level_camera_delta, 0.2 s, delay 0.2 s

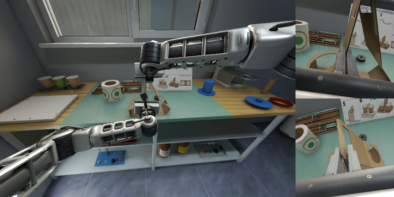R -2 167 462, -6 57 82, 100 0 8, 15. L -14 279 463, -9 0 100, 99 7 9, 1. Base. Head 4 32. Camera 1208, 0 53 85, 100 0 0

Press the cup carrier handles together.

R502501500500500500499 L495497500500501501533 B500500500
